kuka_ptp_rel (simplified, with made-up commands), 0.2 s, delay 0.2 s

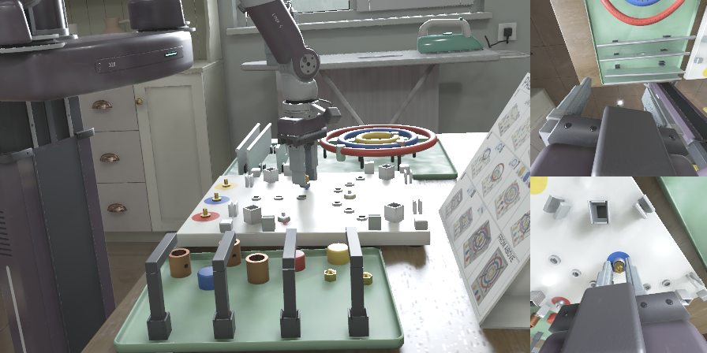R joints -52 69 15 64 0 31 -110, 355 191 51, 0 0 -100, 31 95 0, 25. L joints 71 12 39 95 0 34 -71, 173 529 251, 0 0 -100, 0 -100 0, 94. Torso joints 780. Base. Camera 767 -855 383, -41 87 -28, 91 41 -7

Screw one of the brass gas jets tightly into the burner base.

R: GRIP(12.7)
